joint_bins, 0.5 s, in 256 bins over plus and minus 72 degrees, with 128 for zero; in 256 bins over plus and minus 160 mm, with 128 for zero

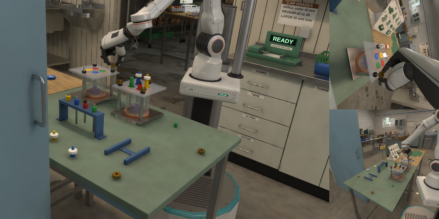R joints 49 4 129 -81 54 54, 227 -450 192, -51 -9 -86, 18 -98 0, 10, tips 21 45 176, 22 88 178, 10 64 89, -15 61 80, -31 59 72. Torso joints 540. Base. Camera 1745 91 611, -92 -16 -37, -21 97 11

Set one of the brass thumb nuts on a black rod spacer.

128 129 128 127 127 130 0 128 128 128 128 128 128 128 128 128 128 128 128 128 128 128 128 128 128 128
